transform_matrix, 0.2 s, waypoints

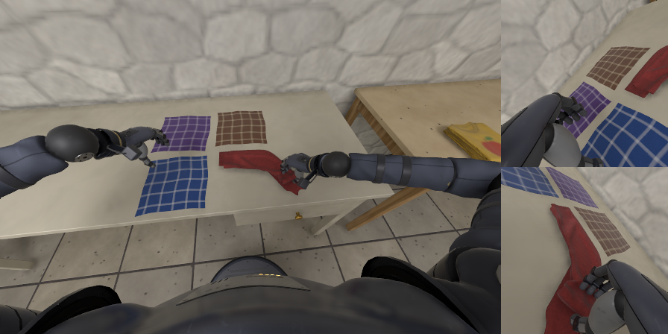R 458 -191 833, 4 3 -100, 85 53 5, 40, tips 15 20 124, 21 74 125, 4 74 125, -13 75 122, -28 77 109. L 497 262 972, 13 -5 -99, -93 34 -14, 69, tips 15 -4 124, 21 -89 125, 4 -89 125, -12 -89 122, -27 -90 109. Base. Head -5 55. Camera 122 -6 1393, 57 -5 -82, -9 -100 0
right matrix: -0.528 0.848 0.045 0.458 0.849 0.528 0.026 -0.191 -0.002 0.052 -0.999 0.833; gripper: 0.040; thumb: 0.015 0.020 0.124; index: 0.021 0.074 0.125; middle: 0.004 0.074 0.125; ring: -0.013 0.075 0.122; little: -0.028 0.077 0.109
left matrix: -0.340 -0.931 0.134 0.497 -0.941 0.336 -0.049 0.262 0.000 -0.143 -0.990 0.972; gripper: 0.069; thumb: 0.015 -0.004 0.124; index: 0.021 -0.089 0.125; middle: 0.004 -0.089 0.125; ring: -0.012 -0.089 0.122; little: -0.027 -0.090 0.109
base: 0.000 0.000 0.000
head: -0.088 0.959

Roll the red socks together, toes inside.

right matrix: -0.528 0.848 0.044 0.456 0.849 0.528 0.026 -0.193 -0.001 0.051 -0.999 0.832; gripper: 0.048; thumb: 0.015 0.015 0.124; index: 0.021 0.079 0.125; middle: 0.004 0.079 0.125; ring: -0.013 0.080 0.122; little: -0.028 0.082 0.109
left gripper: 0.070; index: 0.021 -0.088 0.125; little: -0.027 -0.091 0.109
